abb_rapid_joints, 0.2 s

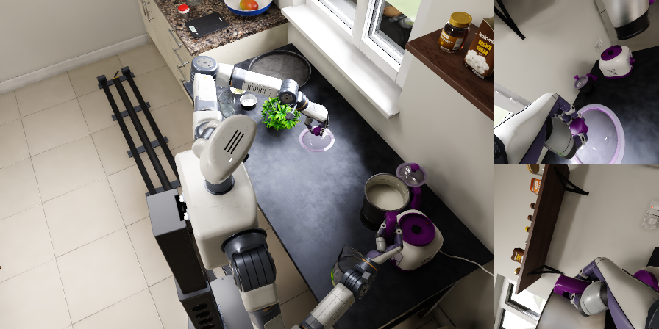R joints 0 29 -18 110 11 13 123, 541 -142 1182, 32 84 44, 93 -37 3, 0, tips 15 40 121, 21 54 125, 5 45 120, -12 47 118, -27 53 108. L joints 79 83 -93 111 85 -33 -1, 518 349 1089, 11 -7 -99, -86 48 -13, 12, tips 17 -26 123, 24 -58 128, 4 -49 124, -12 -47 122, -28 -49 109. Torso joints 849. Base. Camera -18 -631 2359, 14 58 -80, 95 -30 -5
T_ROB_R: MoveAbsJ [-0.1,29.1,-17.6,109.6,11.2,13.2,122.8], vmax, fine, tool0;
T_ROB_R: g_MoveTo 0.0;
T_ROB_R: Set_thumb [15.0,40.0,121.3];
T_ROB_R: Set_index [21.3,54.4,125.1];
T_ROB_R: Set_middle [4.6,45.1,120.1];
T_ROB_R: Set_ring [-11.8,46.7,117.7];
T_ROB_R: Set_little [-27.2,53.0,107.7];
T_ROB_L: MoveAbsJ [79.4,83.3,-93.0,111.5,85.1,-33.3,-1.1], vmax, fine, tool0;
T_ROB_L: g_MoveTo 12.2;
T_ROB_L: Set_thumb [16.8,-26.2,122.8];
T_ROB_L: Set_index [23.6,-58.0,127.5];
T_ROB_L: Set_middle [3.9,-48.8,124.3];
T_ROB_L: Set_ring [-12.2,-46.7,121.5];
T_ROB_L: Set_little [-27.8,-48.8,109.4];
Set_torso [849.5];
Set_base [0.0,0.0,0.0];

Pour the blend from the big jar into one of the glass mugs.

T_ROB_R: MoveAbsJ [-9.4,25.1,-15.0,117.8,10.4,13.4,118.6], vmax, fine, tool0;
T_ROB_R: Set_thumb [18.4,71.9,105.4];
T_ROB_R: Set_index [18.3,27.5,110.2];
T_ROB_R: Set_middle [4.9,43.1,118.8];
T_ROB_R: Set_ring [-12.7,51.6,121.7];
T_ROB_R: Set_little [-28.2,52.0,107.7];
T_ROB_L: MoveAbsJ [76.9,88.8,-94.1,107.4,103.7,-31.2,-26.5], vmax, fine, tool0;
T_ROB_L: g_MoveTo 0.0;
T_ROB_L: Set_thumb [21.1,-64.4,106.6];
T_ROB_L: Set_index [17.8,-25.6,111.8];
T_ROB_L: Set_middle [4.8,-40.9,119.5];
T_ROB_L: Set_ring [-12.2,-47.4,121.6];
T_ROB_L: Set_little [-27.7,-48.7,109.4];
